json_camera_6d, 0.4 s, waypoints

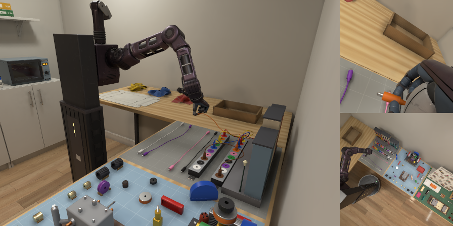R 142 12 1049, -10 89 45, 73 -24 64, 1, tips 14 29 90, 16 47 92, 6 38 53, -9 36 47, -19 35 42. Base. Camera 490, 3 -94 -35
{"arm": {"position": [0.142, 0.012, 1.049], "rotation": [-0.680, -0.390, 0.621, 0.726, -0.239, 0.645], "gripper": 0.001, "thumb": [0.014, 0.029, 0.090], "index": [0.016, 0.047, 0.092], "middle": [0.006, 0.038, 0.053], "ring": [-0.009, 0.036, 0.047], "little": [-0.019, 0.035, 0.042]}, "base": [0.000, 0.000, 0.000]}

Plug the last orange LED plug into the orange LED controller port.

{"arm": {"position": [0.210, -0.016, 0.999], "rotation": [-0.459, -0.108, 0.882, 0.882, -0.170, 0.439], "gripper": 0.000, "thumb": [0.016, 0.045, 0.081], "index": [0.019, 0.031, 0.081], "middle": [0.006, 0.037, 0.053], "ring": [-0.009, 0.036, 0.047], "little": [-0.018, 0.035, 0.043]}, "base": [0.000, 0.000, 0.000]}
